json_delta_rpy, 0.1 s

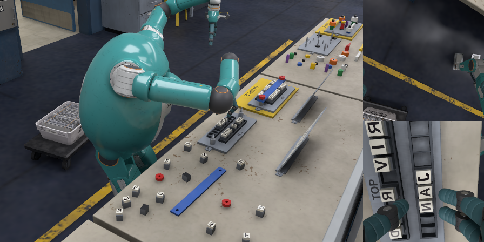R 380 34 90, -1 1 -100, -90 43 1, 33, tips 0 -25 146, 12 25 147, -12 25 147. L 276 516 249, 1 0 -100, 3 -100 0, 126, tips 0 75 145, 12 -74 147, -12 -74 147. Base. Camera 383 -1539 954, -10 86 -51, 99 14 4

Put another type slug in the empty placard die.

{"right": {"position": {"x": -0.3, "y": 0.3, "z": 0.2}}, "base": {"forward": -0.2, "left": 6.8, "turn_left": -1.3}}
